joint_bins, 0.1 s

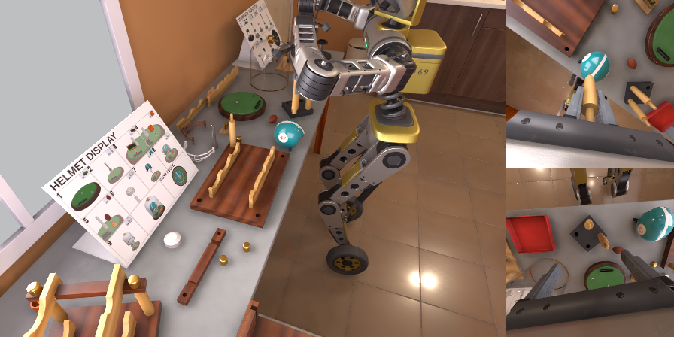R joints 96 43 -79 125 -78 100 -96, 331 -130 250, 0 0 -100, 0 100 0, 110. L joints 102 43 -85 125 -76 95 -82, 329 131 250, 0 0 -100, 25 -97 0, 23. Torso joints 404. Base. Camera 301 1150 785, 13 -73 -67, -98 -18 0

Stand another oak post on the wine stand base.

128 127 128 128 128 128 128 255 124 137 126 131 123 127 127 30 128 128 128 128
